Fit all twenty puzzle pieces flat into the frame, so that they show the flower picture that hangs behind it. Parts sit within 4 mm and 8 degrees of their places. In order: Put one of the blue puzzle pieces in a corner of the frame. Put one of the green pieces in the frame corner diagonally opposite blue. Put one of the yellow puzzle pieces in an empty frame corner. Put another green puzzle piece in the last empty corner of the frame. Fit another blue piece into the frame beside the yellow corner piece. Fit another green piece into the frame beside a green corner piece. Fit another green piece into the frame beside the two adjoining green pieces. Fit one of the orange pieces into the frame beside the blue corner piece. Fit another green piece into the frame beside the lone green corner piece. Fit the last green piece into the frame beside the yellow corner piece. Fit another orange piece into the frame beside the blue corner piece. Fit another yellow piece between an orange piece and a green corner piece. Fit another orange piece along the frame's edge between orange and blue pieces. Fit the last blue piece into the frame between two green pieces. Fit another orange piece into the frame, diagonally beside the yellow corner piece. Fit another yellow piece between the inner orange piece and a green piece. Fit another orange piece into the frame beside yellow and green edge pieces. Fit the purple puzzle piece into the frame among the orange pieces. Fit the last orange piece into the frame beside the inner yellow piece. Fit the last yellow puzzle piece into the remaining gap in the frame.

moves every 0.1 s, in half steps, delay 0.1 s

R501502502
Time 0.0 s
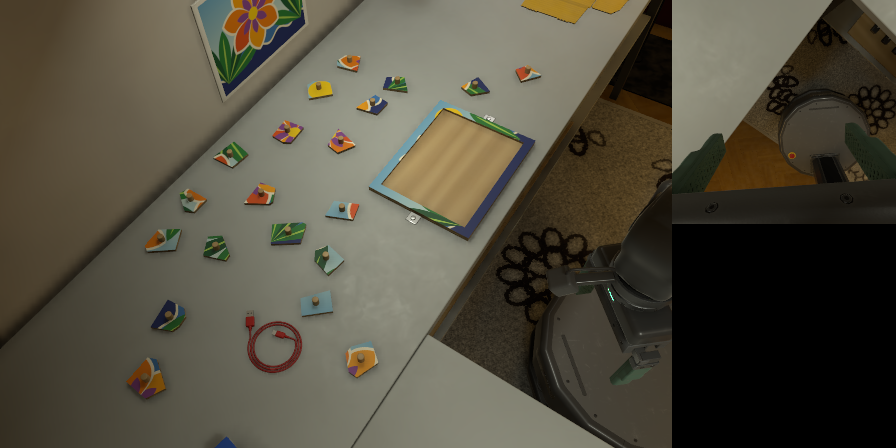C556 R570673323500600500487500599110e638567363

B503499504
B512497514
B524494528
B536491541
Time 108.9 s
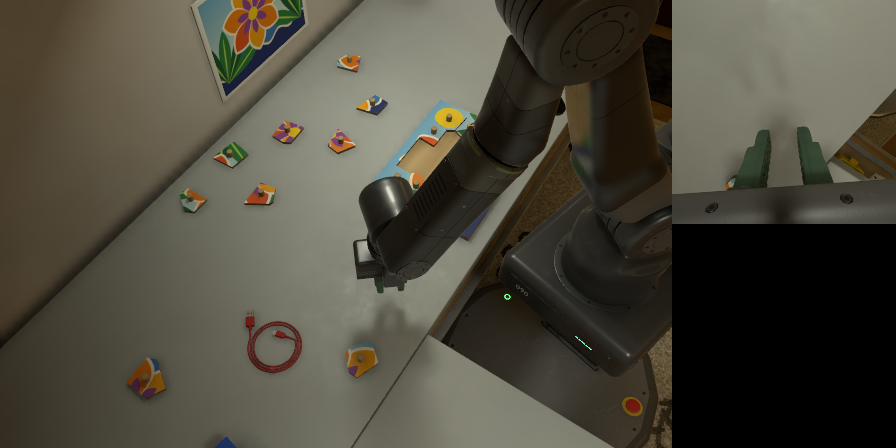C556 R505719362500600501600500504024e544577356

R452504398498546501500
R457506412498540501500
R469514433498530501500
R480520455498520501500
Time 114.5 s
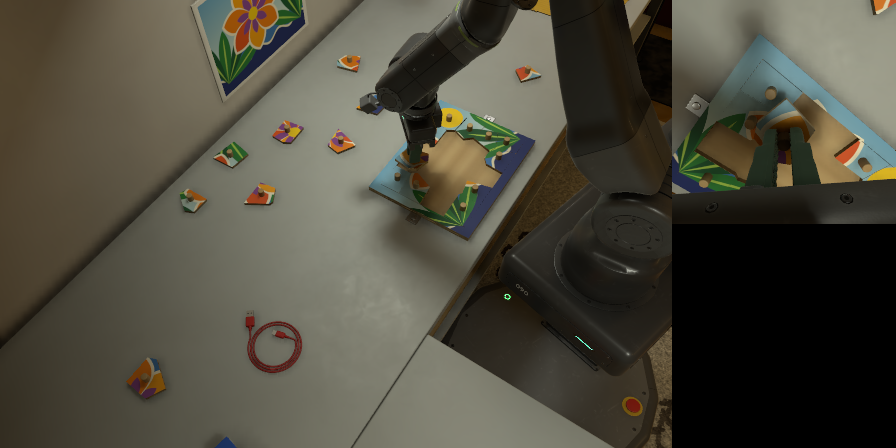C556 R522717437500600499482501598011e548579401

R503532518500488500500
R502532506500496500500
R500524500
R500514497
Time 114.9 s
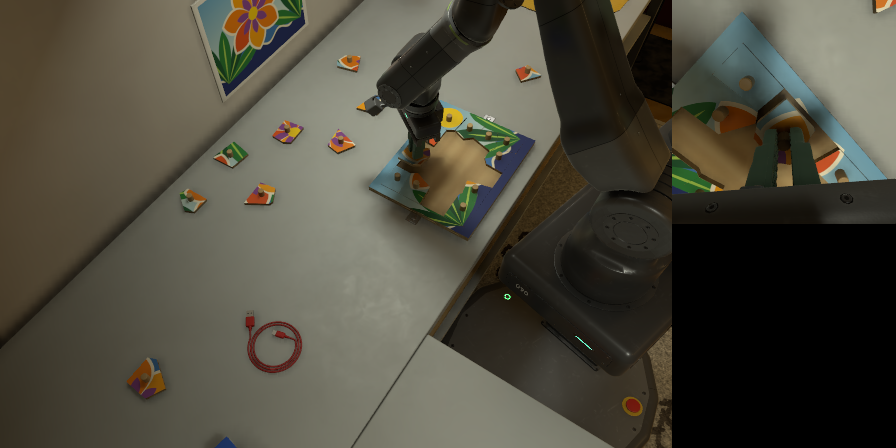C556 R523723442500600500470500596011e545583407

hold
hold
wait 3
R499502496
hold
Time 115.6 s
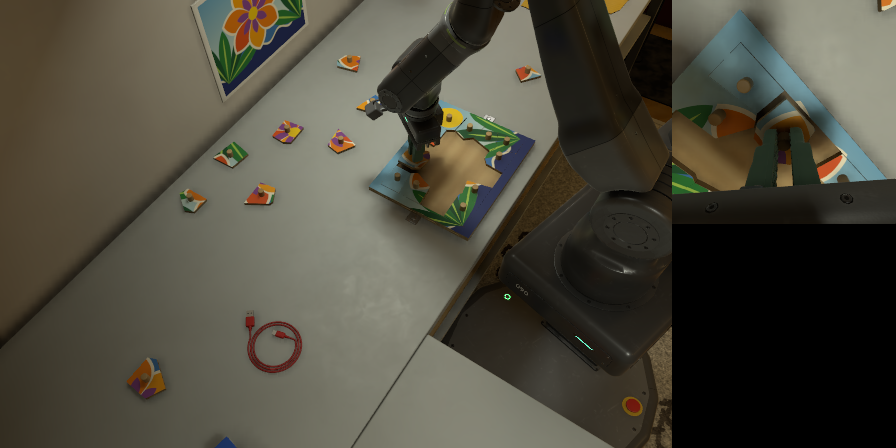C556 R523725442500600500470500596011e544584407

hold
hold
hold
R502506499
R502510499
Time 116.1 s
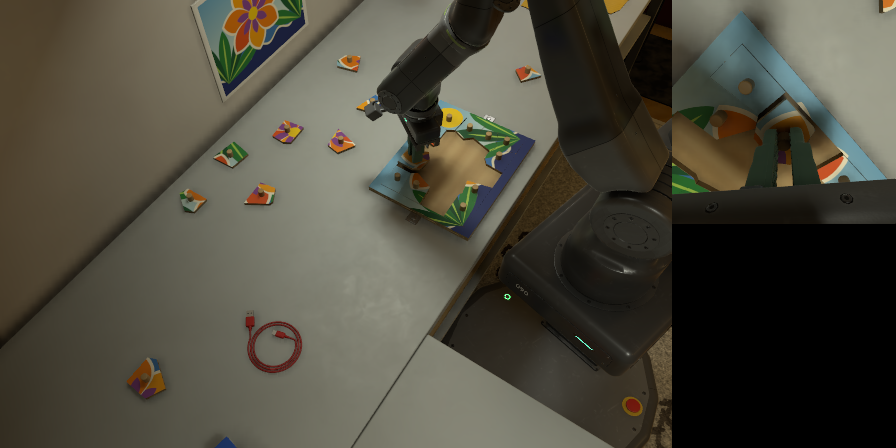C556 R523725442500600500470500596011e544584407

R502512499
R500512500
R499512498
R498510497
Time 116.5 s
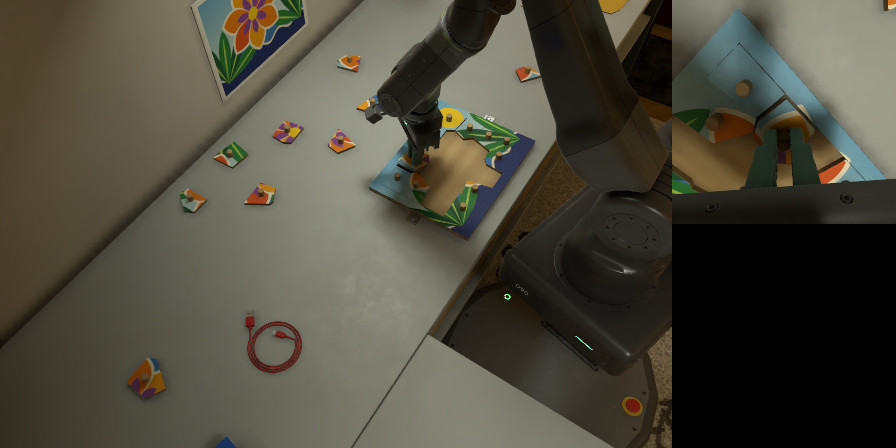C556 R523727442500600500470500596011e542585408

R498508497
R499506498
hold
hold
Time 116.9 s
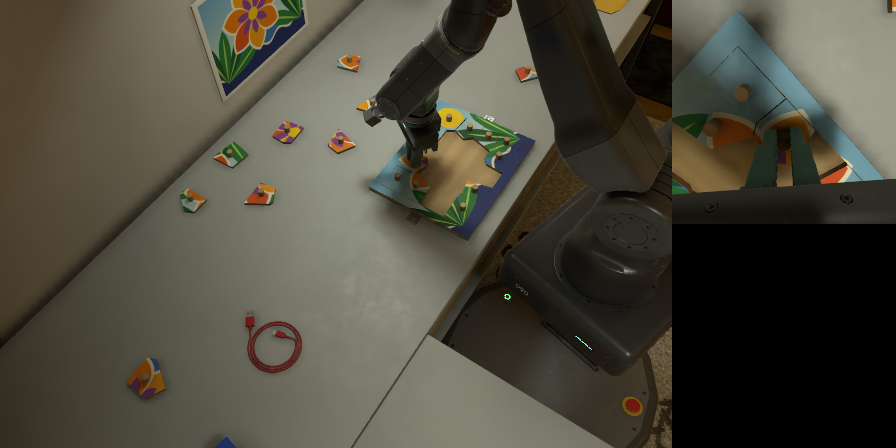C556 R523729442500600500470500595011e541586409

R500502497500500500513
hold
hold
R502502499
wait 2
R502500499
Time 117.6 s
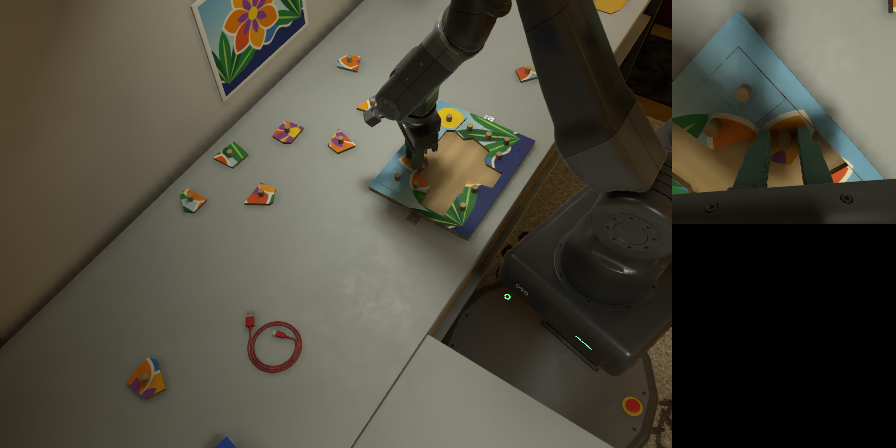C556 R523729442500600500470500595024e541586409

R502492499
R499480498
R496470498500498500500
R490464500502494499500
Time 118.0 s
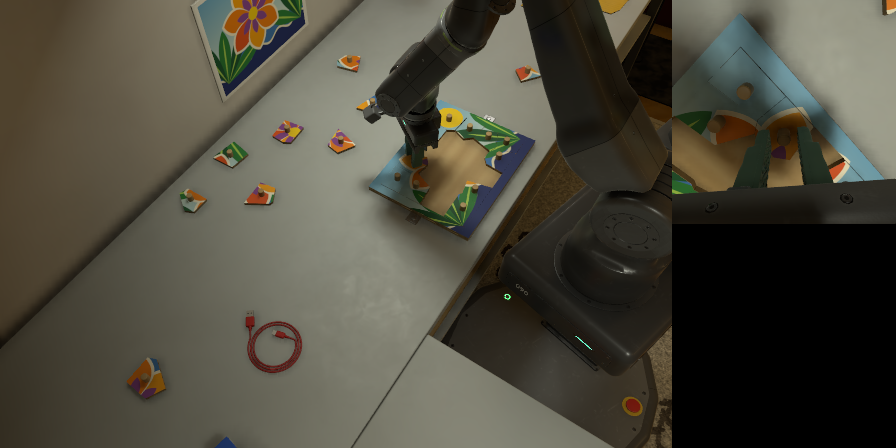C556 R522726442500600500470500595024e542585408

R470466503502486496500
R448474505502478496500
R422488507504466492500
R405498511505458491500
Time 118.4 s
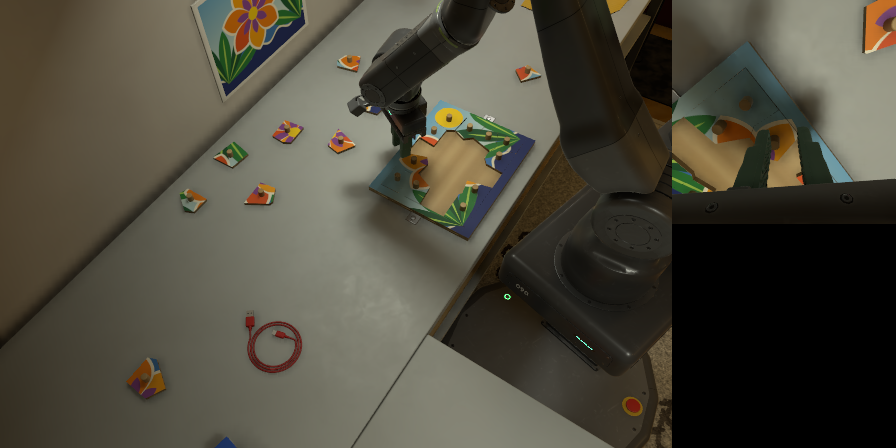C556 R514719443502600501458500591024e544582404

R392502510507454489500
R387502511508452491500
R386502513508450491500
R384502514509450493500
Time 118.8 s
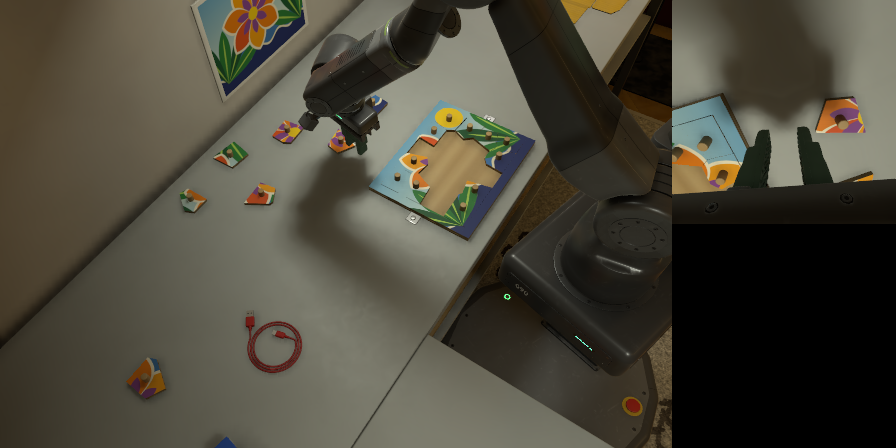C556 R491719445509599508430500571024e532590401

R384500514511450494500
R384500514512450496500
R384500514512450496500
R384500514512450496500
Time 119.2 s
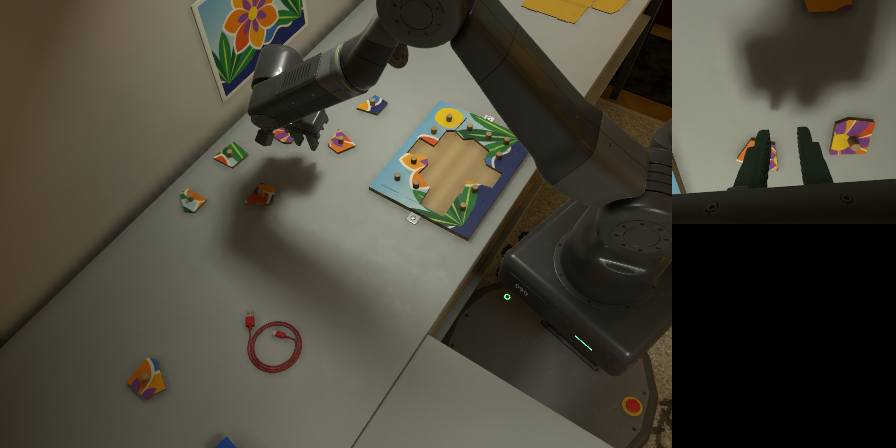C556 R465719449509598519408500540024e520600399

R383500515513450497500
R384500517514452499500
R391502513513454500500
R405504511510460503500
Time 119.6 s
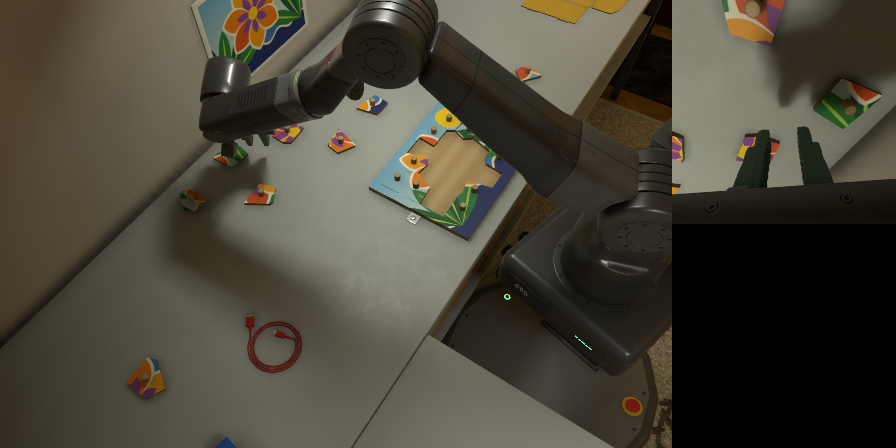C556 R440719452503595531400501505024e509613397

R429508509508470504500
R452514507507480502500
R475516504504488502500
R491512502
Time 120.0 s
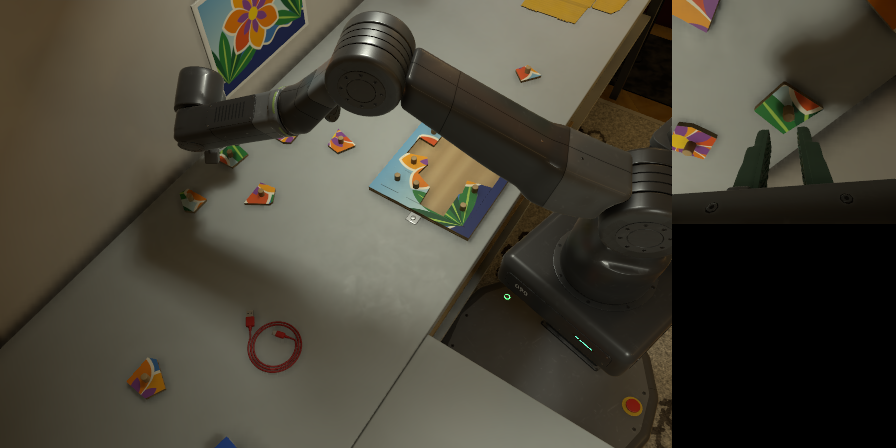C556 R426721454496593535401501485024e502624396

R500504500
R503502500
hold
hold
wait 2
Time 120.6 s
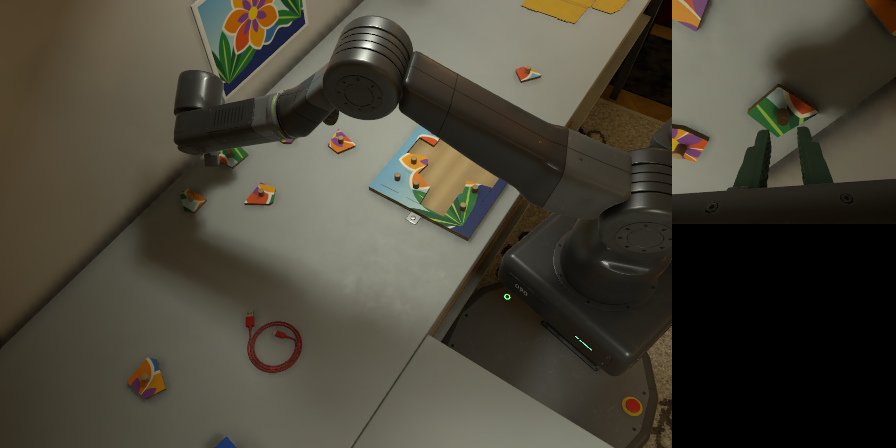C556 R425722454495593536401500484024e502626396

hold
R506498501
hold
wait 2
R502510499
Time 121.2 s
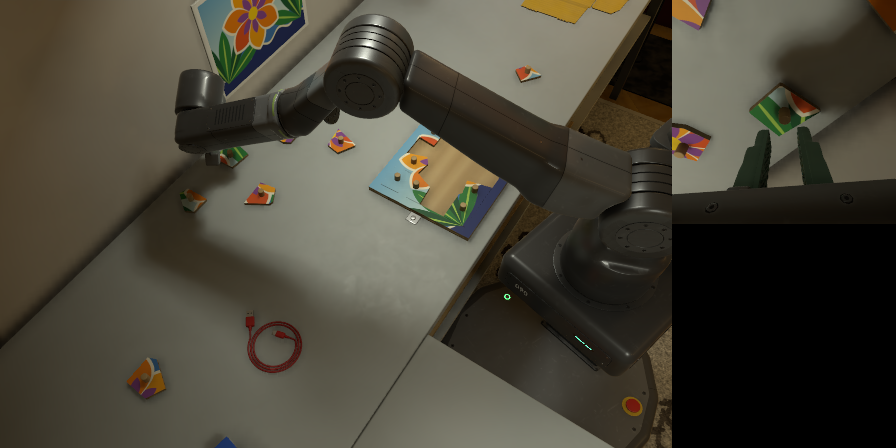C556 R426722454495593536401500484024e502626396

R502520499
R500528500
R500528500
R502524499
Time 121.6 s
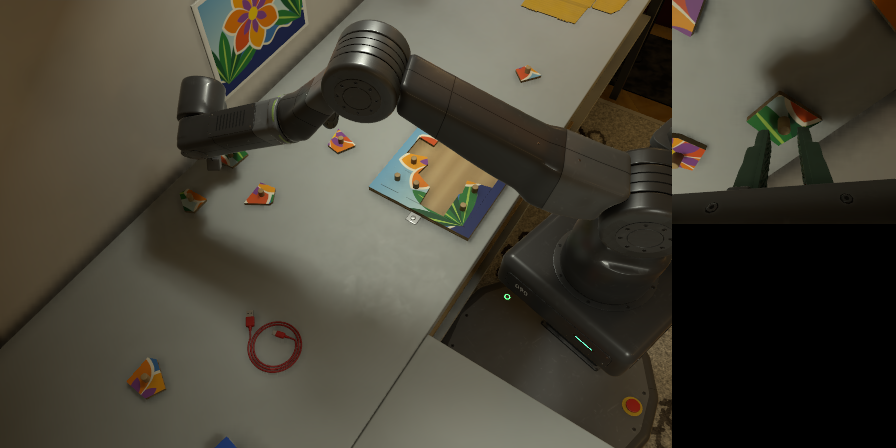C556 R425726454495593535401500484024e501628396

R502514499
hold
R503502500
R503500500498498501476
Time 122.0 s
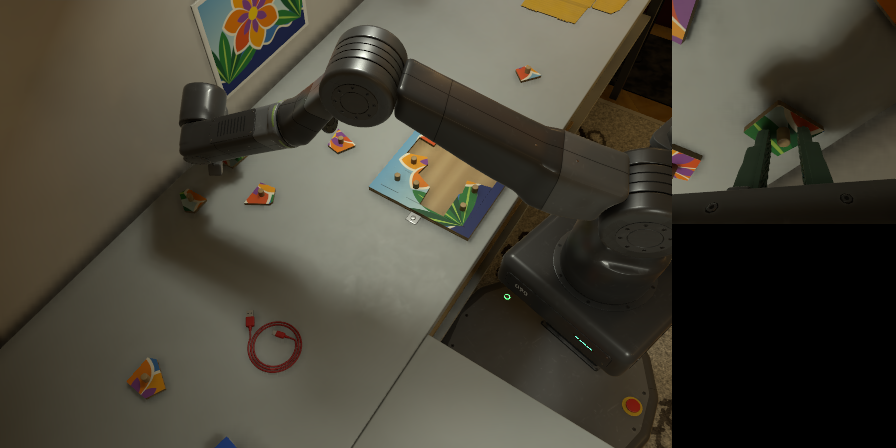C556 R425729454495593536401500484024e500630397

hold
R503500500
hold
hold
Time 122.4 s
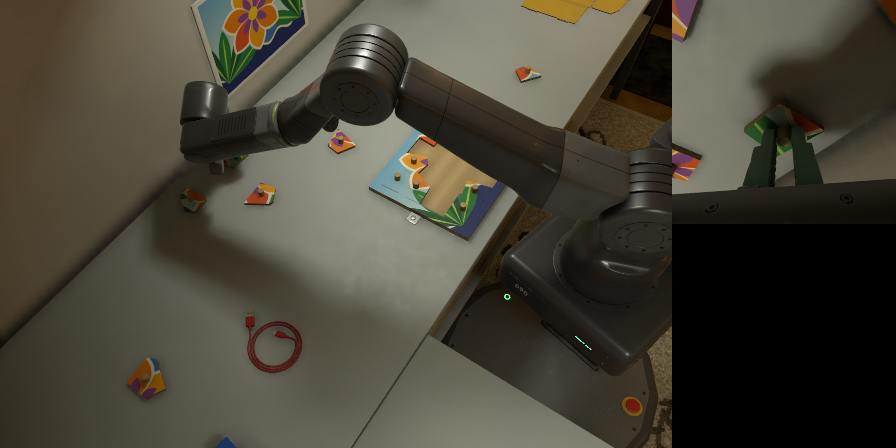C556 R425729454494594535401500483011e500630397

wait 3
R502490499
R504476499
R506460498500504500500
R513450497500508500500
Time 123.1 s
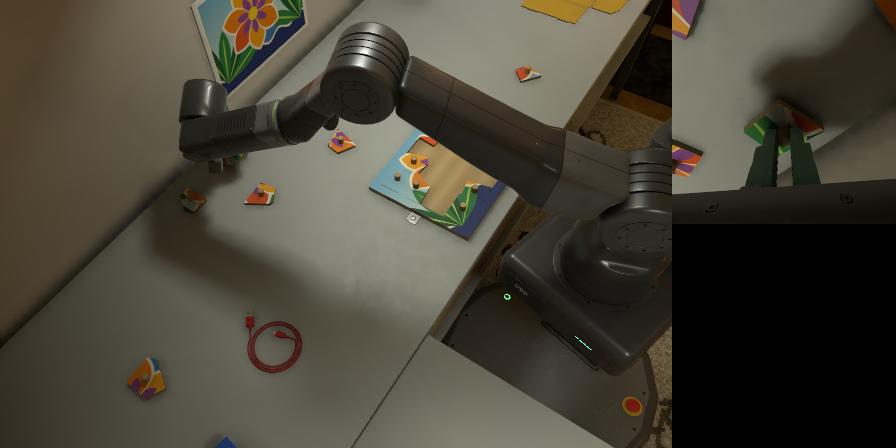C556 R425727454494594535401500483011e501628397

R527452492500518500500
R544460489500530500500
R563478484500544500500
R578492480500556500500
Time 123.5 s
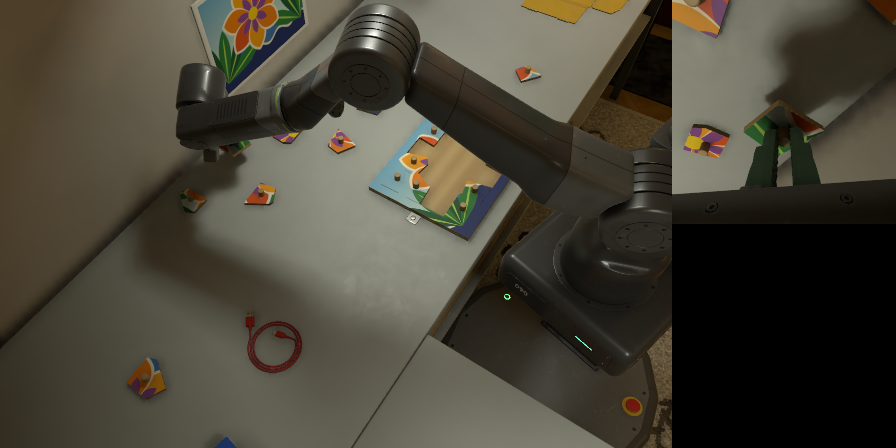C556 R430717452498594535400500496011e504620395

R586500477502562499500
R589500474499564498500
R590500473499566498500
R590500473500568500500
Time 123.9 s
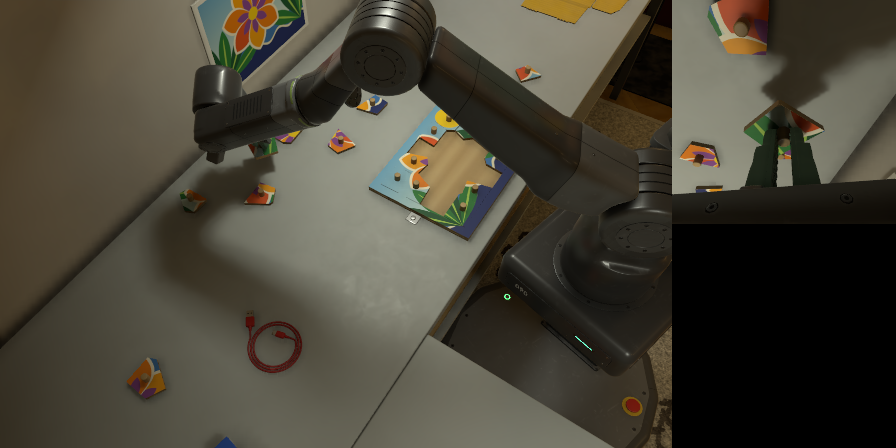C556 R447716448514593533408500539011e509612393

R590502473500566500500
R592502472499566498500
R589500471499566498500
R588500470500566500500
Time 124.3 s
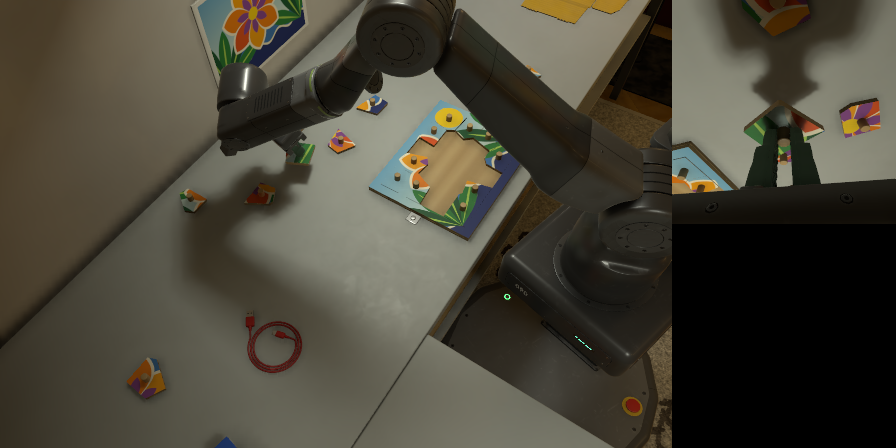C556 R467716442527593523437500578011e514605393

R587500468500566500500
R586500471498566501500
R585502469498566501500
R585502469499566498500
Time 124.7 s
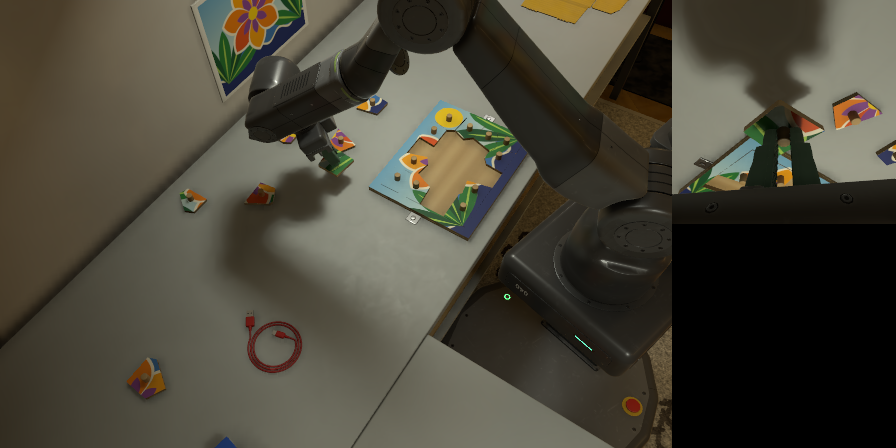C556 R485716435534594507482499598011e521598395

R584500471499566498500
R582500469500566500500
R582500469500566500500
R582500469500566500500
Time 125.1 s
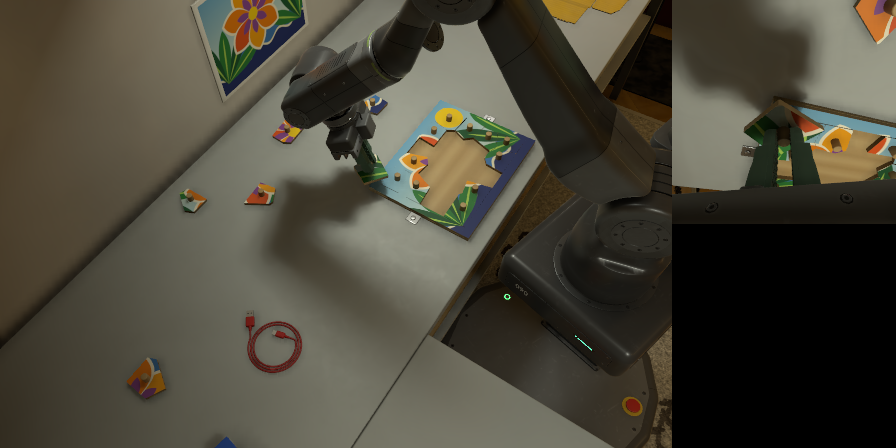C556 R503716429534594490531500595011e529591398

R581502470498566501500
R579502472498564501500
R576500474499562498500
R569502475499558498500
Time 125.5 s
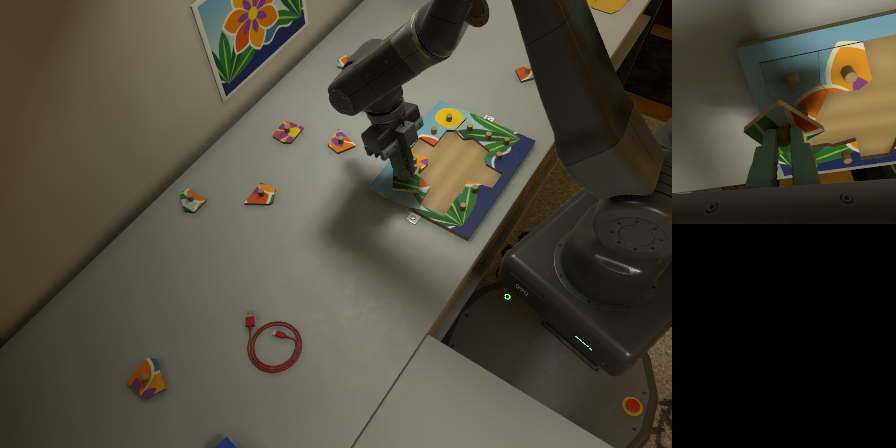C556 R520716423524594475572500570011e539584400

R557508479500548500500
R543514484500534500500
R525524490500520500500
R512534496500510500500
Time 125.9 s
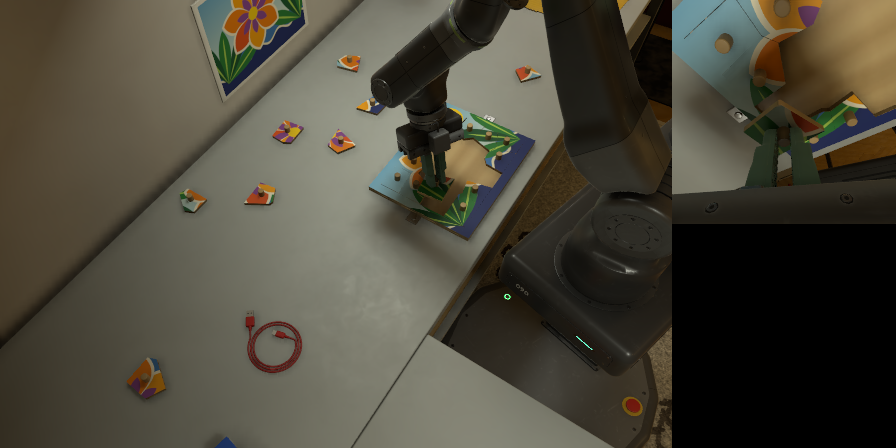C556 R532717418514594467592500540011e547580403

R503532498
R502524499
hold
R502506499
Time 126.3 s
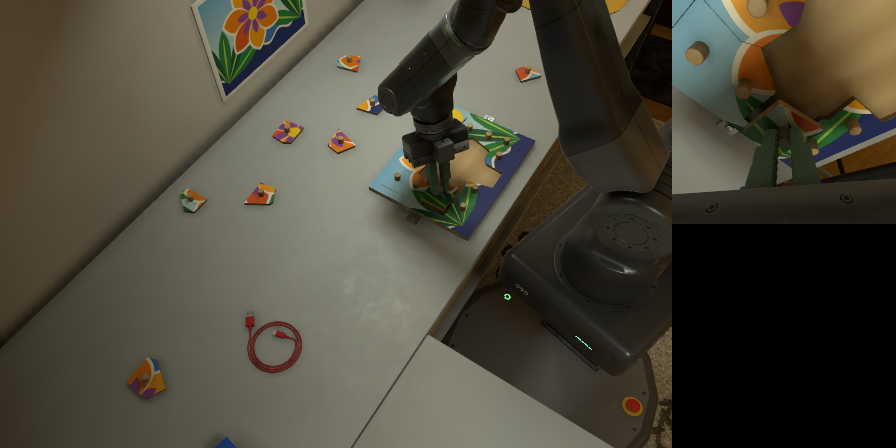C556 R534723418512593467594500535011e544583406

hold
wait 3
R499502498
R498502497
hold
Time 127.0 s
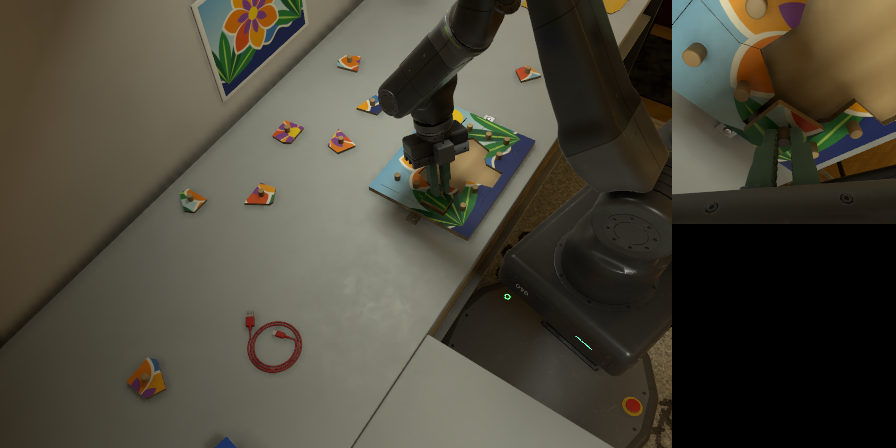C556 R534724418512594467593500536011e543584406

hold
hold
R502504499
R502508499
R502512499
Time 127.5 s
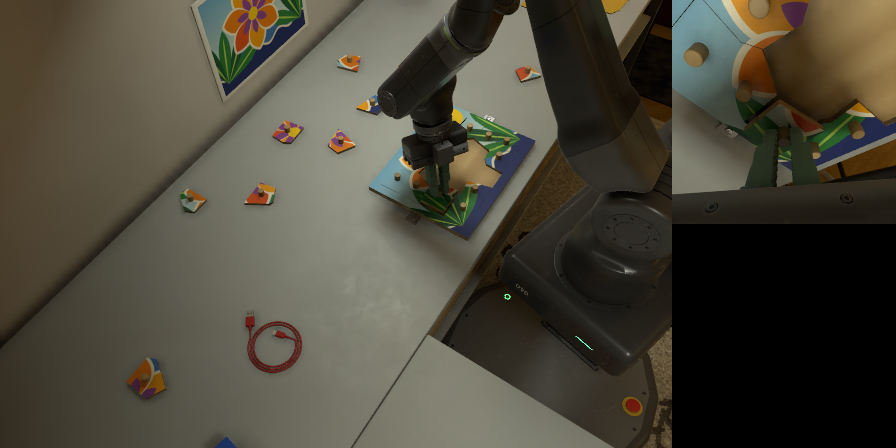C556 R533724418512594467593500536011e543584406

R502512499
R500512497
R500510497
R502508496
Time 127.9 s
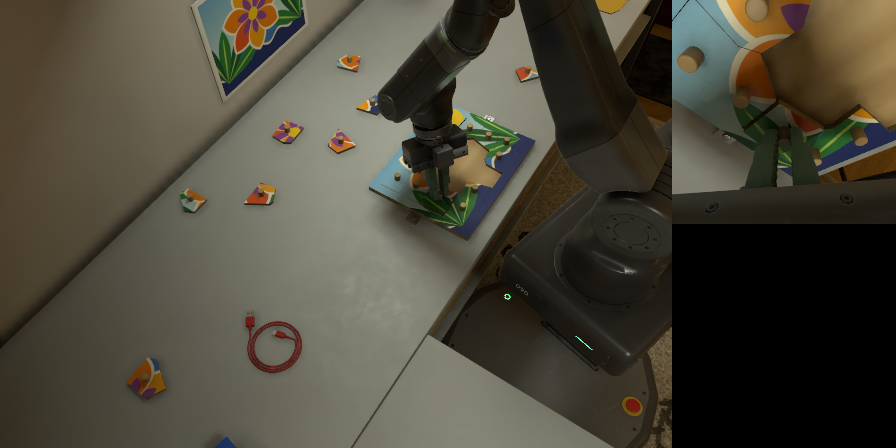C556 R533727417512593467593500536011e541585407

R502508496
R500506497
hold
hold
R500504497500500500514
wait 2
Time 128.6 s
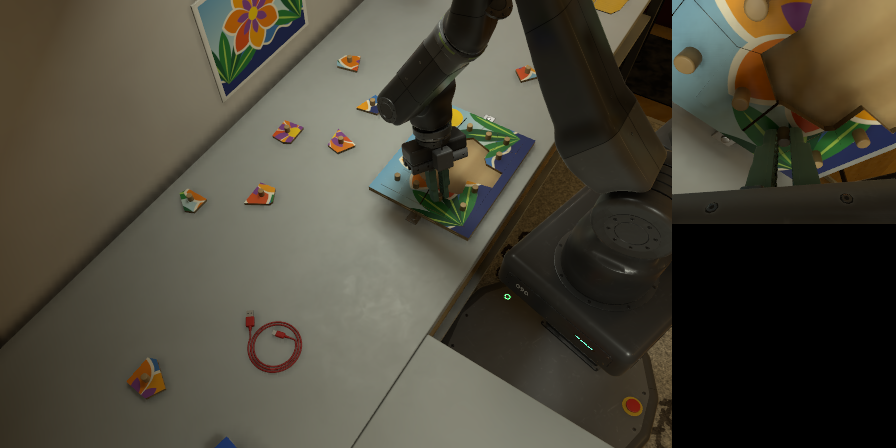C556 R534727417513593467593500536011e540586408

hold
hold
hold
R502496499
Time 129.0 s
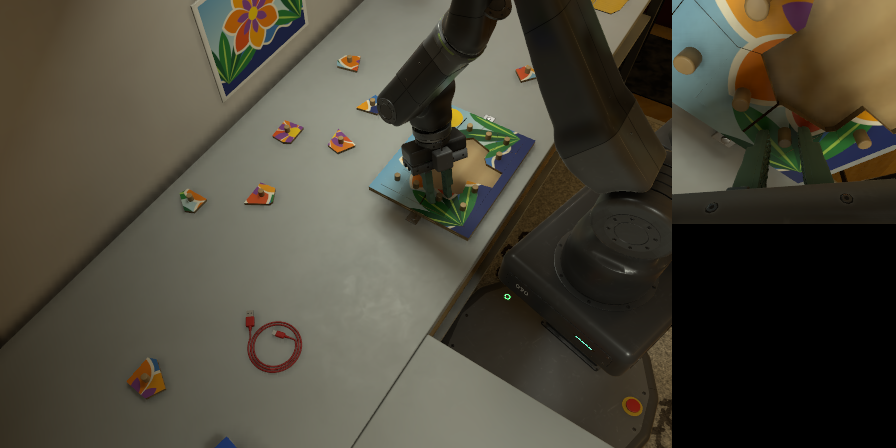C556 R533728417513593467593500536025e540586408

R502488499
R504476502
R505466506503498500500
R515466519503490500500
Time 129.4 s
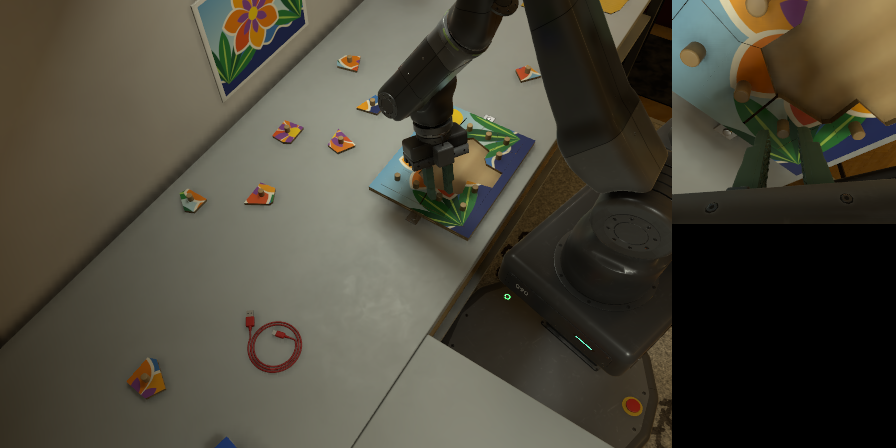C556 R534724418513594467593500536025e543584406

R528474536504482502500
R542484561505474504500
R558494582508464504500
R566502595511456504500
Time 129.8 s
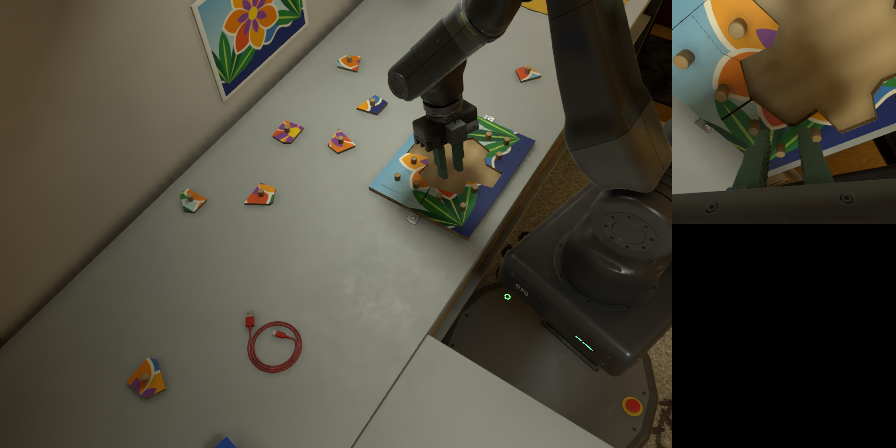C556 R541718428515595472587501550025e549580407

R570504603511454507500
R572502606512452509500
R573502608510452510500
R573502608510450510500
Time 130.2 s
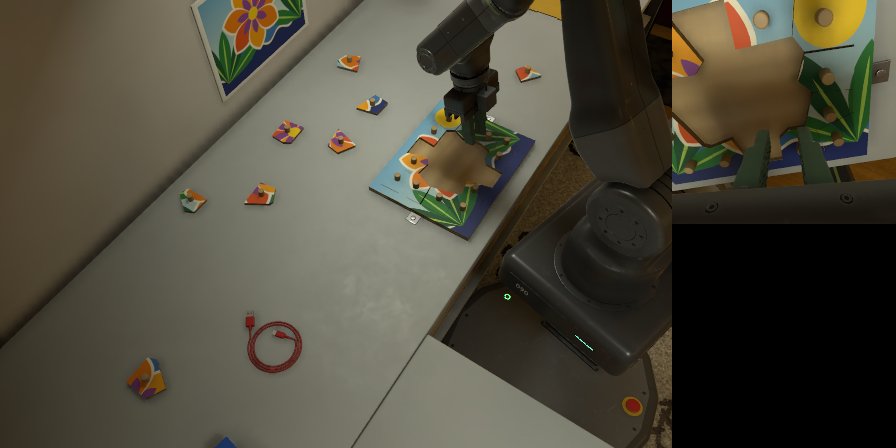C556 R556718450517597485565501576025e557581415

R572504609509450508500
R570502607507452509500
R569502606506452511500
R569502606505452514500
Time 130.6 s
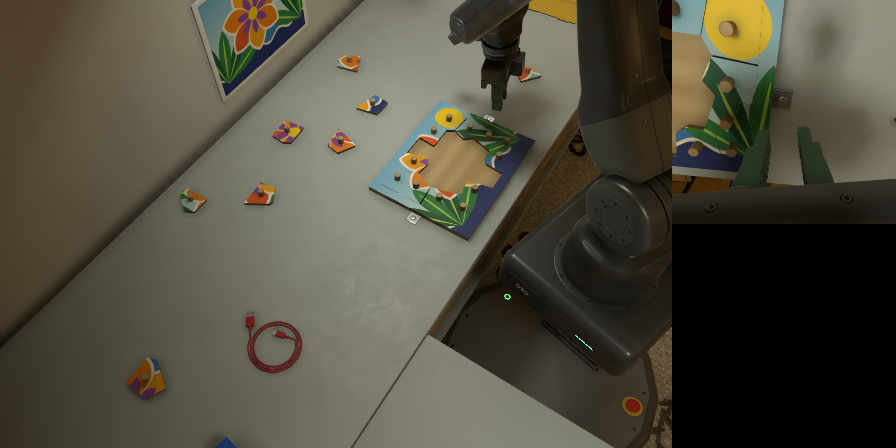C556 R571719473513599495534501594025e567583426

R568502604504452512500
R566502598503454510500
R560504590503458510500
R549508573502466509500
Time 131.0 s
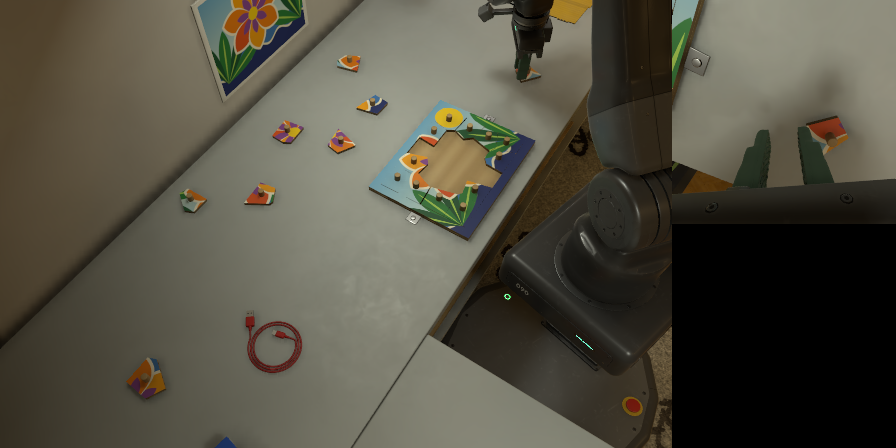C556 R585719495504600499501501600025e578588436

R536516550502474506500
R520518530501484504500
R510516513
R502512503502498499500
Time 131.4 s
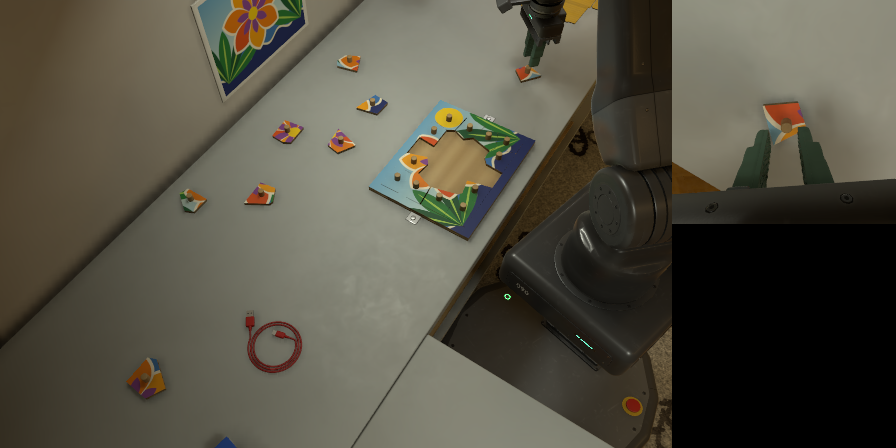C556 R592722505500600500484500599025e585593444

hold
hold
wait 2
R500510497
R500520497
